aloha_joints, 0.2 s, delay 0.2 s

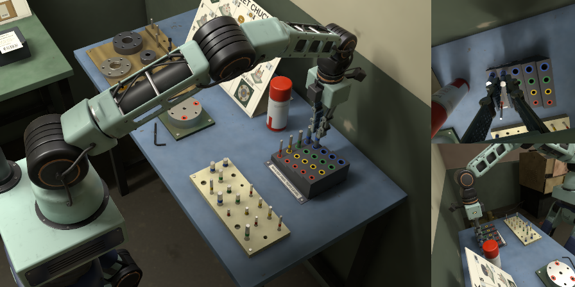R joints 13 61 23 60 -22 62 9, 681 -24 93, 1 1 -100, 0 -100 -1, 12. Torso joints 399. Base. Camera -52 -704 1080, 35 58 -74, 85 -52 -1
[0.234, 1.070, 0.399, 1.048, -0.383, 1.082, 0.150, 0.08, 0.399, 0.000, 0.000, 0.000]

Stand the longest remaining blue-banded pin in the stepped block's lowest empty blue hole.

[0.232, 1.083, 0.393, 1.054, -0.385, 1.063, 0.153, 0.00, 0.399, 0.000, 0.000, 0.000]
